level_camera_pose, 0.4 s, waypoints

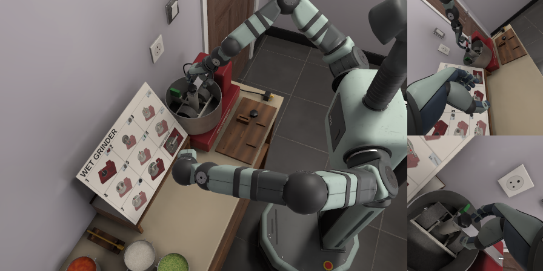R -61 1018 920, 1 100 0, -88 0 47, 46, tips 12 10 104, 20 68 105, 6 68 105, -8 34 55. L -70 939 496, -1 100 1, 9 1 -100, 45, tips 12 -11 104, 18 -68 106, 3 -68 105, -10 -69 102. Base. Camera 2085, -3 83 55, 100 4 0
R485755480501600500412500547046t500500500i500500500m500500500r500500500 L482735374499600501509501400045t500500500i500500500m500500500r500500500 B500500500

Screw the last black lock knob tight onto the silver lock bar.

R518759482501600500400501507046 L483735374499600500509500400045m501500500
